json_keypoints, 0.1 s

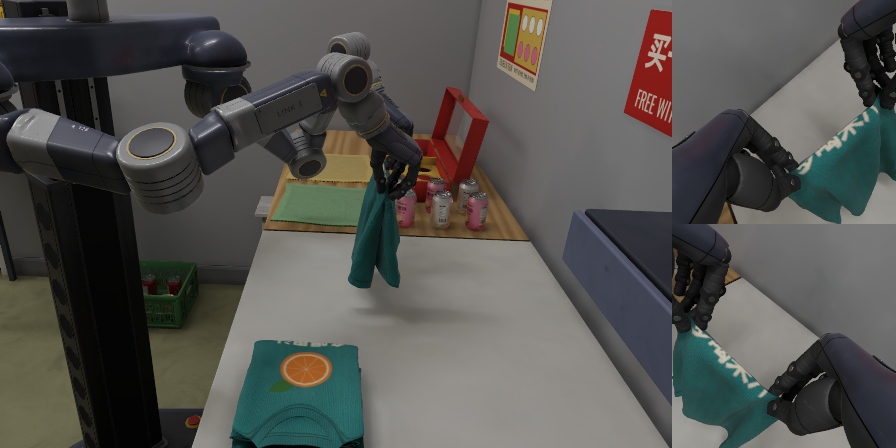R 430 319 1073, -19 9 -98, 58 81 -4, 1, tips 16 35 125, 22 49 125, 4 51 125, -12 47 121, -28 49 109. L 344 424 1072, 6 -20 -98, -91 -41 3, 0, tips 16 -35 125, 22 -51 126, 5 -51 124, -12 -47 122, -28 -49 109. Base. Camera 958 -424 1420, -60 68 -42, 74 67 4
{"right": {"points": [452.6, 307.8, 1190.1, 423.6, 310.5, 1073.2, 435.6, 327.3, 1072.4], "thumb": [16.0, 34.6, 125.0], "index": [22.0, 49.5, 125.4], "middle": [4.4, 50.9, 125.1], "ring": [-12.5, 46.6, 121.4], "little": [-27.8, 48.9, 109.2]}, "left": {"points": [337.5, 448.3, 1189.8, 335.1, 420.1, 1072.7, 353.4, 428.5, 1072.0], "thumb": [16.1, -35.5, 124.6], "index": [21.8, -50.8, 125.8], "middle": [4.6, -50.5, 124.2], "ring": [-12.2, -46.8, 121.9], "little": [-27.9, -49.2, 109.1]}, "base": [0.0, 0.0, 0.000]}

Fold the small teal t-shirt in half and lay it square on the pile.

{"right": {"points": [453.2, 307.9, 1189.6, 424.4, 310.7, 1072.7, 435.9, 327.0, 1072.0], "thumb": [20.6, 77.7, 101.5], "index": [17.5, 25.6, 112.6], "middle": [4.9, 40.5, 119.5], "ring": [-12.4, 46.8, 122.0]}, "left": {"points": [337.2, 448.5, 1189.4, 334.9, 420.3, 1072.4, 353.1, 428.6, 1071.8], "thumb": [20.6, -76.4, 102.1], "index": [17.8, -25.4, 112.7], "middle": [5.2, -41.9, 119.5], "little": [-27.8, -49.7, 109.1]}, "base": [-0.1, -0.1, 0.000]}
